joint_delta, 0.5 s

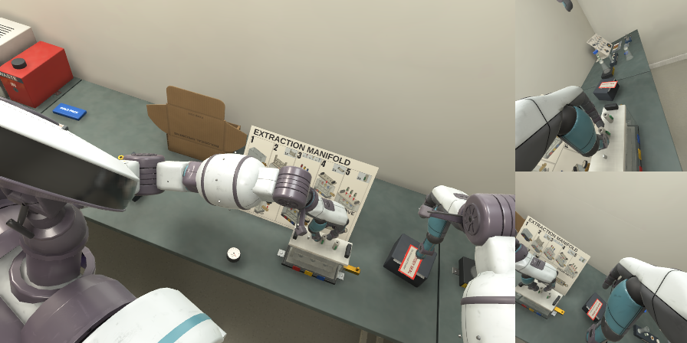R joints 83 78 -45 115 82 -73 18, 636 -404 417, 0 0 -100, 95 31 0, 59, tips 22 3 153, 21 113 155, 9 54 93. L joints 69 12 -62 106 32 -79 31, 636 -214 178, 4 -5 -100, -75 66 -6, 5, tips 22 -41 153, 24 -77 154, 9 -56 79. Torso joints 503. Camera 39 -313 1063, 56 33 -76, 61 -78 11

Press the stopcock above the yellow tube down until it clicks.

R500500500500500500500499t500500500i500500500m500500500 L514502506516515473505503t500503500i500499500m500501511
